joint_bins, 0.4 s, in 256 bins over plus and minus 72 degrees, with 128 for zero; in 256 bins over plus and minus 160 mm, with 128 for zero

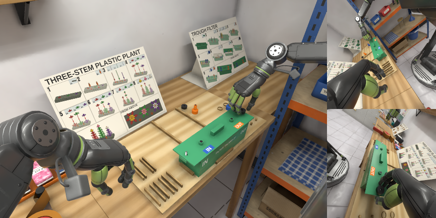R joints 98 82 -112 97 125 -59 -70, 405 -374 114, -1 -1 -100, 32 95 -1, 33, tips 15 23 124, 22 71 125, 4 71 125, -13 71 122, -28 73 110. L joints 87 64 -83 113 116 -67 -45, 388 183 201, -1 0 -100, -1 100 0, 20, tips 15 -30 124, 24 -64 126, 6 -65 126, -10 -40 66, -21 -39 60. Torso joints 460. Base. Camera 110 300 614, 59 -54 -60, -67 -74 0

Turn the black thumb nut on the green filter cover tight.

126 99 125 99 135 78 53 88 128 128 128 128 128 128 128 128 128 128 128 128 128 128 128 128 128 129 128 128 128 128 52 128 128 128 128 128 128 128 128 128 128 128 128 128 128 128 127 128 128 128
